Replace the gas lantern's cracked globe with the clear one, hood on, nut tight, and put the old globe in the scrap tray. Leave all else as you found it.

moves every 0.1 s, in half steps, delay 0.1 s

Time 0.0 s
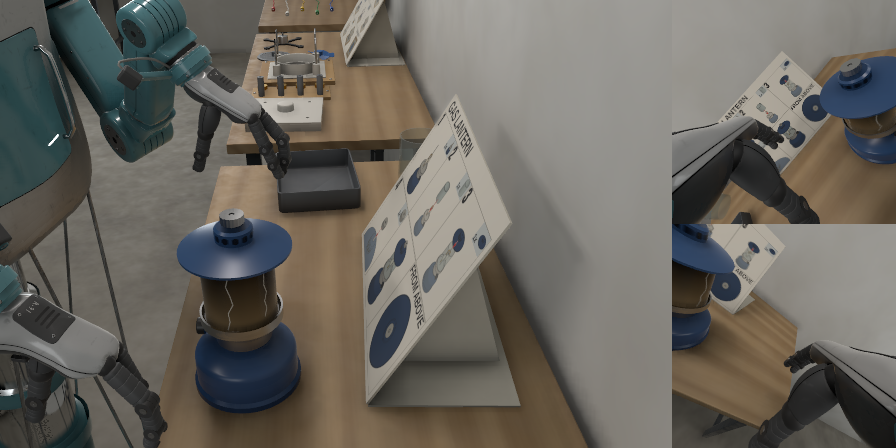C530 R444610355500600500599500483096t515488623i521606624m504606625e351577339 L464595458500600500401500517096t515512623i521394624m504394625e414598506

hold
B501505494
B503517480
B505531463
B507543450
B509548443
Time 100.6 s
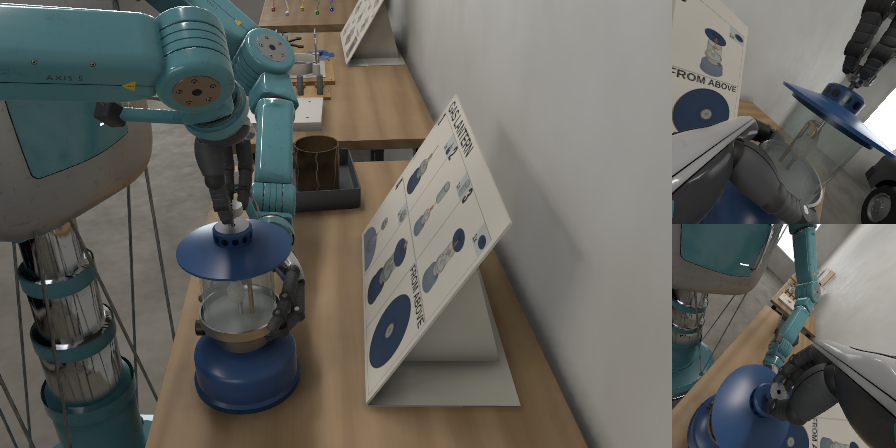C530 R468587414500600500514500599019t515528624i524563625m506561625e402528368 L468625414446526420417500556095t515511623i522396624m504405626e466578527

R499504498
R499504498
R501502497
R504502498
R503502501
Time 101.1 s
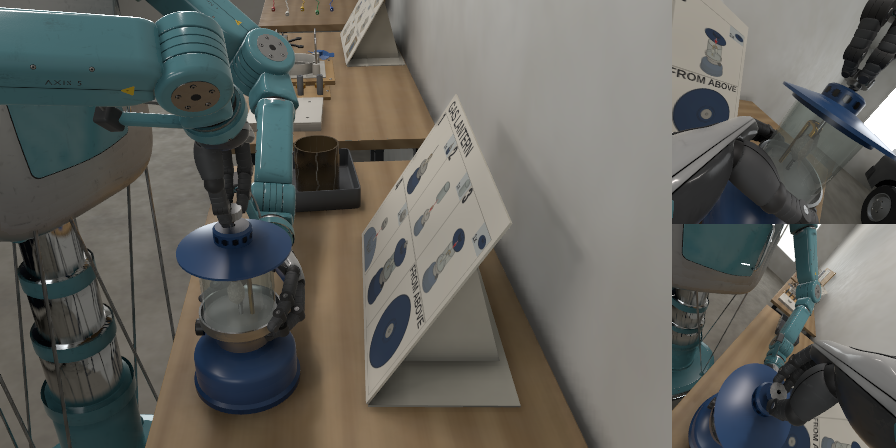C530 R468588413500600500514500599019t515528624i524563625m506561625e402528368 L468625414446526420417499556095t515511623i522396624m504405626e466578527

hold
Rt501514496m500497499 Lt499488502i498524504
hold
hold
R500500500 L499500498
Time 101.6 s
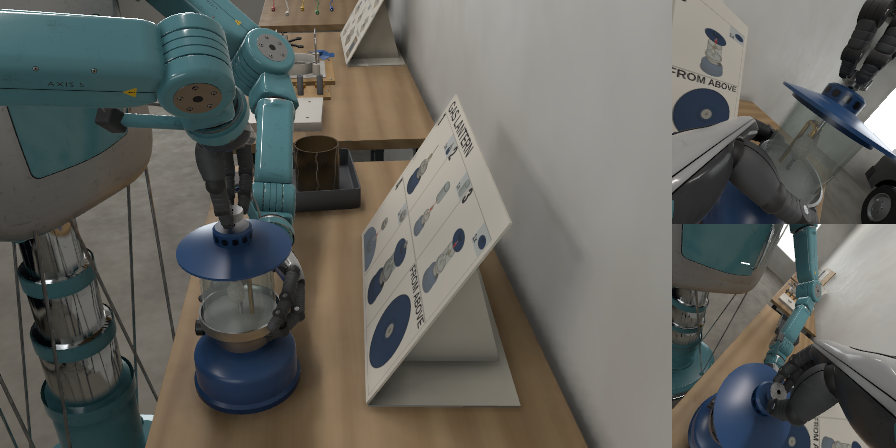C530 R468588414500600500514500599019t514528624i524563625m506562625e402528368 L468625414446526420417499556095t515511623i522396624m504405626e466578527

R500502500
R498504501
R498506501
R500506500
R500500500 L500500500500500500500
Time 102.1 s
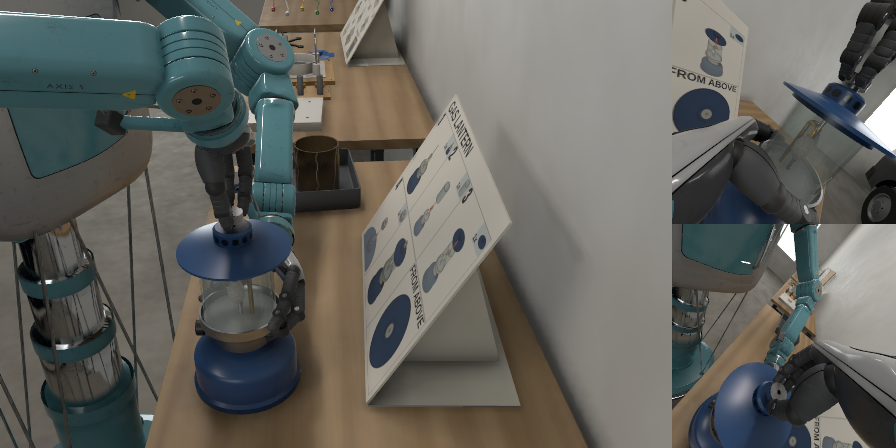C530 R468589414500600500514500599019t514528624i524563625m506562625e402529368 L468625414446526420417499556095t515511623i522396624m504405626e466578527

hold
hold
hold
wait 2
R500500500500524500500
R500500500500550500500t503515496
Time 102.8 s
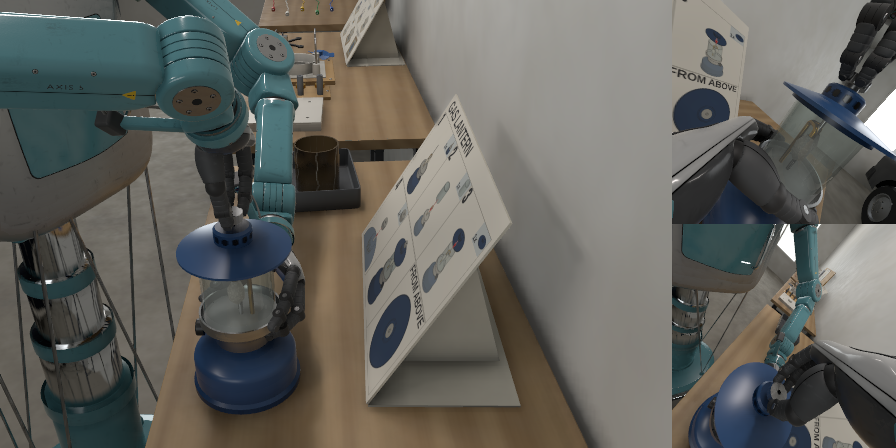C530 R468589414500600500521500598019t514528624i524563625m506562625e401528367 L468625414446526420417499556095t515511623i523396624m504405626e466579527

R500500500500570500500
R502500499500582500500e459454480
R500500500500580500500e472432493 Le499500498
R500500500502566499500e488428508
R499500498502558499500
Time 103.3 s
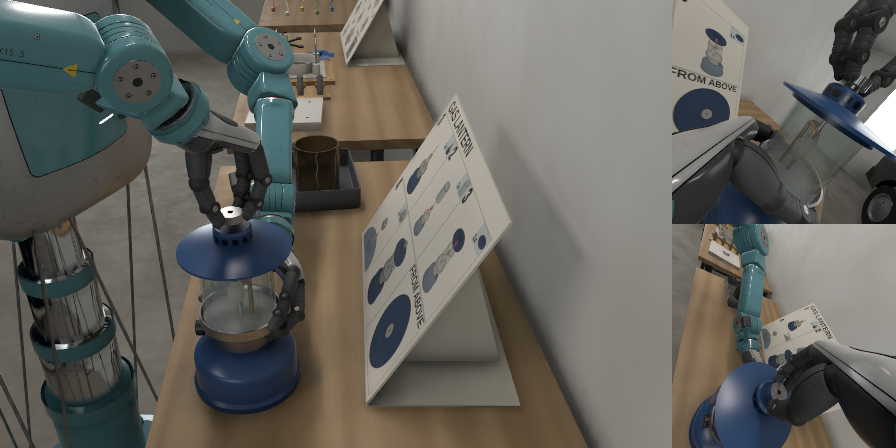C530 R468589413500600500577500564019t514528624i524563625m506562625e393515364 L468625414446526420417499556095t515511623i523396624m504405626e465579527

R499500498500556500500e501452515
R498502501501556502500e499490503
R498502501501560502500e497528488
R500502500500566500500t505514496m500495498e502550486
R499502498500576500500
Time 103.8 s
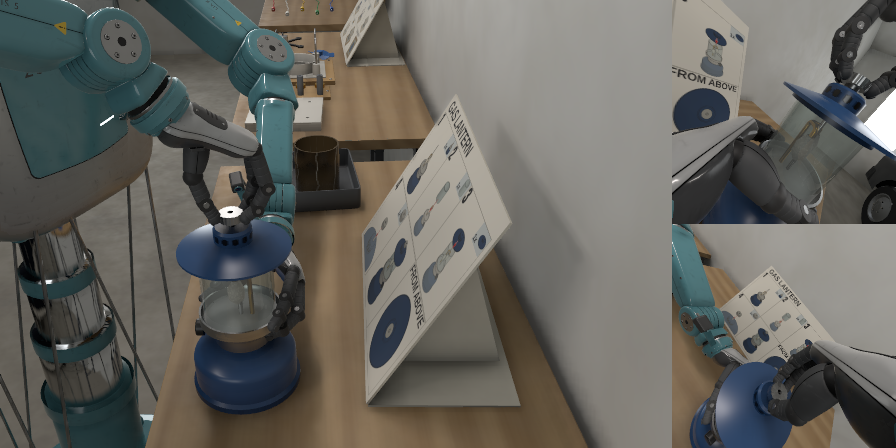C530 R468589413500600500599500516019t514529624i524563625m506563625e393515364 L468625414446526420417499556095t515511623i523396624m504405626e465579527

R499500498500590500500
R500500500500602500500e560502537
R500500500500608500500
R500502500498608501500
R498502501498608501500e576504570
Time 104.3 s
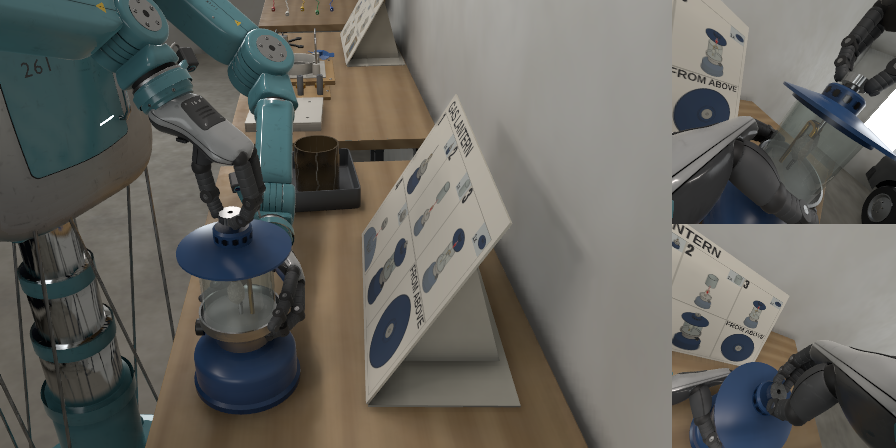C530 R468589413500600501573500432019t515529624i524563625m506562625e408517374 L468625414446526420417499556095t515511623i523396624m504405626e465579527

R498500501498608501500e568502571
R498500501498608501500
R498500501499600503500e549510563
R498500501501580502500e534496552
R498500501501556502500
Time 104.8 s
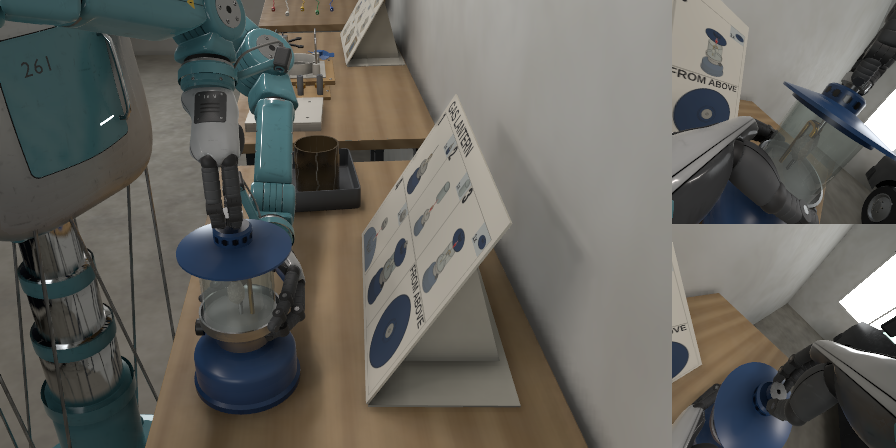C530 R468589413501600500492500400019t515529624i524563625m506562625e421518390 L468625414446526420417499556095t515511623i523396624m504405626e465579527

hold
R500500500498508501500 Lt500488502i497525503
hold
R500500500500500500500
Rt502508498i499495498m500498499
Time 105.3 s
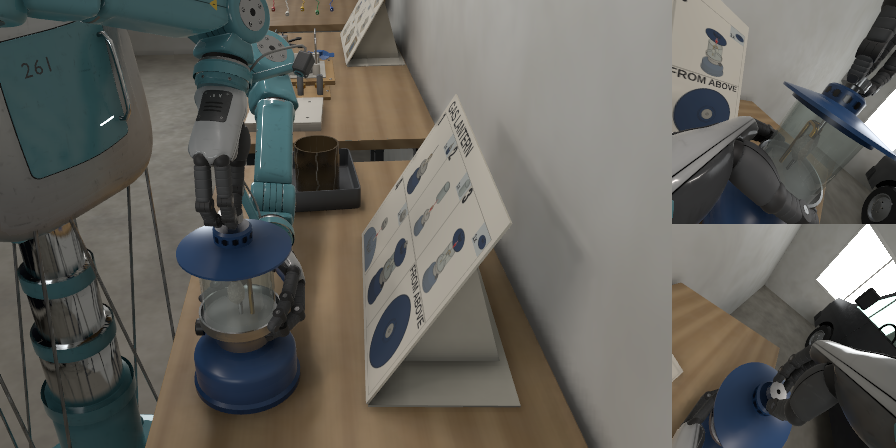C530 R468589413500600499480500402019t516529624i524563625m506562625e423519392 L468625414446526420417499556095t515511623i523396624m504405626e466579527

Rt500501500i500499500m500499500
Rt500499500i500501500m500501500
R499500498500498500500t500499500i500501500m500502500
R500502500500486500500t500498500i500502500m500503500
R500502500500464500500t500498500i500503500m500503500
R497500499501438502500t500493500i500507500m500508500e478478473
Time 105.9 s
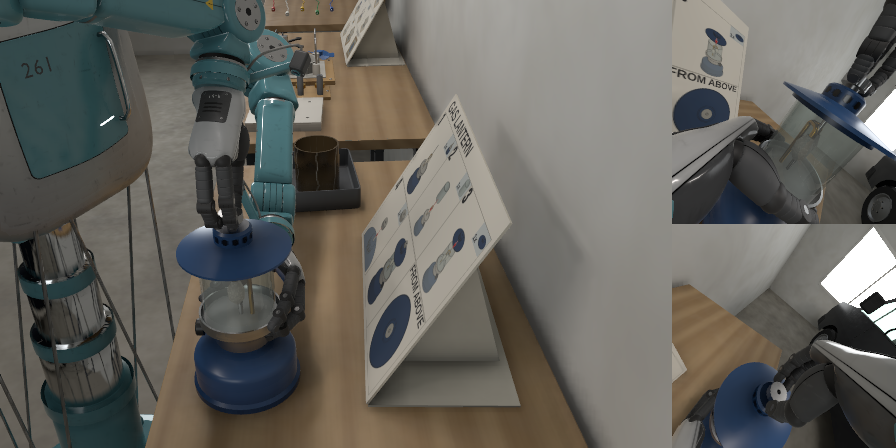C530 R468589413501600500493500400025t515526624i524566625m506565625e421518390 L468625414446526420417499556095t515511623i522396624m504405626e466579527

R497500499501414502500t500495500m500508500
R499498498500398500500i500505500
R499500498502392499500e441482438
R498500501502392499500
R498500501500392500500e426494436
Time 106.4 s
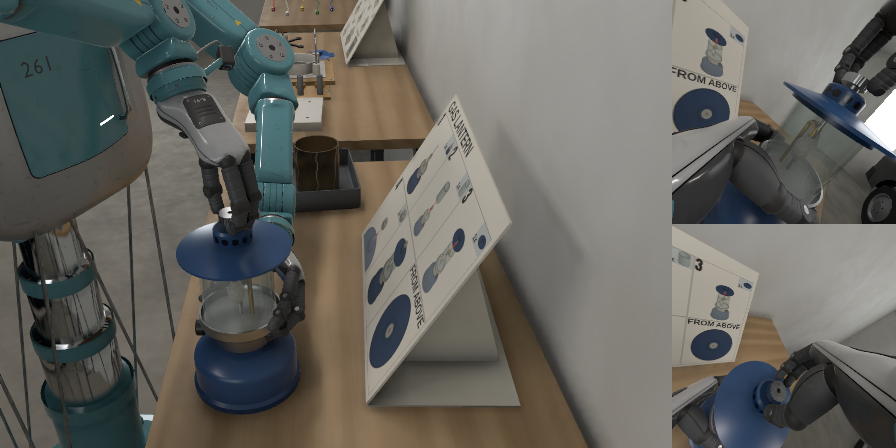C530 R467589413500600500575500433037t515521624i524573625m506573625e408513376 L468625414446526420417499556095t515511623i522396624m504405626e465578527

R499500498500392500500
R501498497502394499500e427498451
R501500497503402501500
R501500497503422501500e471480490
R501498497502438499500
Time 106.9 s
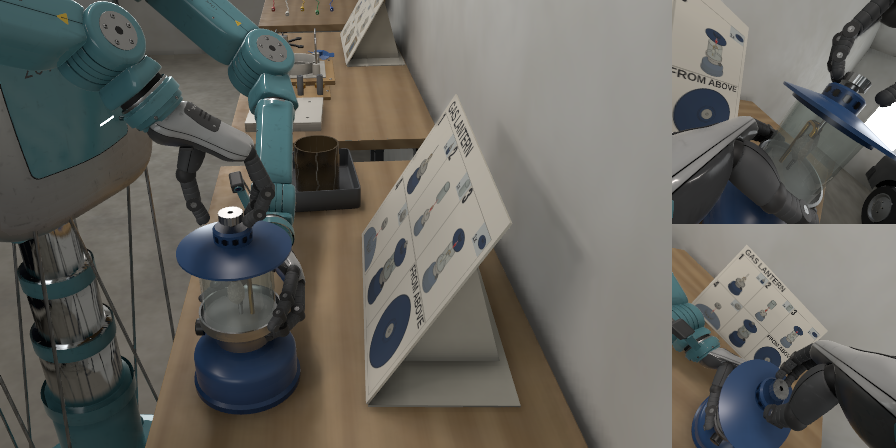C530 R467589413499600500598501518037t515521624i524573625m506573625e393511366 L468625414446526420417499556095t515511623i522396624m504405626e466579527

R502498499502446499500
R504500498502448499500e494514492
R504500498500444500500
R501500497500442500500
R499500498500442500500
